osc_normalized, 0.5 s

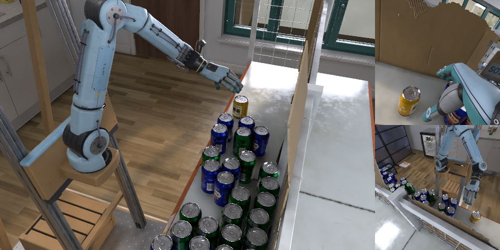R 612 398 176, 42 25 -88, 90 -22 37, 91, tips 15 -6 125, 21 100 126, 4 99 126, -12 100 122, -28 99 105. Camera 870 -748 901, -28 73 -62, 93 36 0

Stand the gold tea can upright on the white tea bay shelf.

done
